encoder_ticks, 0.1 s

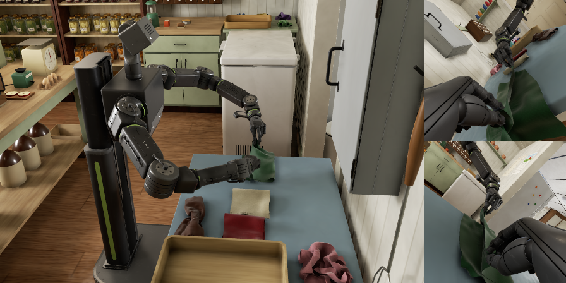R joints 62 54 -81 98 132 -32 -70, 508 -99 810, 13 45 -88, 23 85 47, 0, tips 14 38 102, 19 47 105, 4 44 104, -8 36 47, -19 35 43. L joints 64 57 -81 92 141 -38 -80, 525 144 811, 13 -45 -88, -23 85 -47, 0, tips 12 -35 106, 22 -43 106, 2 -39 106, -8 -36 47, -18 -35 43. Torso joints 617. Base. Camera 561 -1469 1675, -13 87 -47, 99 13 -3
2753,2668,1130,3167,3544,1688,1256,0,14,38,102,19,47,105,4,44,104,-8,36,47,-19,35,43,2771,2693,1123,3093,3651,1610,1142,0,12,-35,106,22,-43,106,2,-39,106,-8,-36,47,-18,-35,43,617,0,0,2048

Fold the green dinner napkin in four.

2793,2682,1110,3181,3539,1718,1306,0,14,43,101,19,42,104,5,42,103,-8,36,47,-18,35,43,2794,2702,1120,3116,3640,1629,1186,0,13,-53,100,18,-35,103,4,-32,102,-9,-35,47,-18,-35,43,618,0,0,2048
